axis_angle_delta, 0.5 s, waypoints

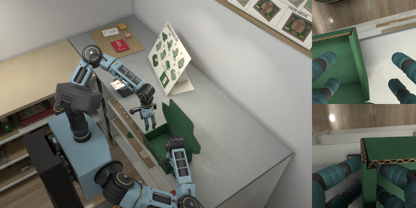R 413 -123 30, 1 6 -100, 6 100 6, 5, tips 18 -9 129, 19 12 129, -19 13 129, -19 -8 130. L 423 124 143, 0 0 -100, 26 97 0, 64, tips 19 40 131, 19 -40 131, -19 -40 131, -19 40 131. Base. Camera -97 -772 1394, 37 57 -73, 83 -56 -2

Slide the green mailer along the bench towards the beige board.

right position: 0.9 -7.3 0.0; rotation: 0.94 0.23 0.26 0.1; gripper: 0.0; thumb: 0.0 0.5 -0.2; index: 0.0 -0.9 -0.3; middle: 0.0 -0.9 -0.4; ring: 0.0 1.0 -0.4
left position: 0.0 0.0 0.0; gripper: 6.4; thumb: 0.0 0.0 0.0; index: 0.0 0.0 0.0; middle: 0.0 0.0 0.0; ring: 0.0 0.0 0.0
base: 0.0 0.0 0.0
